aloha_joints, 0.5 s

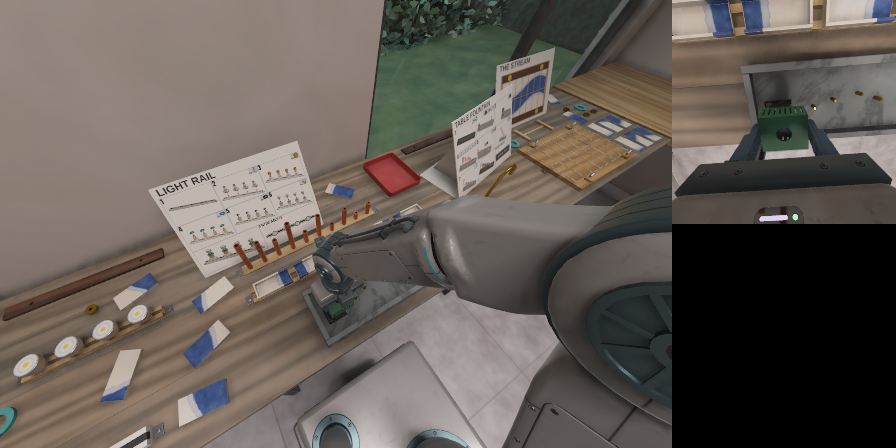R joints -60 22 35 128 -22 36 20, 61 382 119, 1 -1 -100, 100 1 1, 62. Torso joints 516. Base. Head 60 54. Camera -41 213 717, 29 51 -81, 87 -50 0
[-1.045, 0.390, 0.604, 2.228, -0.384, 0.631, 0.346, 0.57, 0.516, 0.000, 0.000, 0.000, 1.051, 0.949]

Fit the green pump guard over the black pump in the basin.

[-1.072, 0.403, 0.600, 2.222, -0.386, 0.632, 0.379, 0.49, 0.516, 0.000, 0.000, 0.000, 1.051, 0.949]
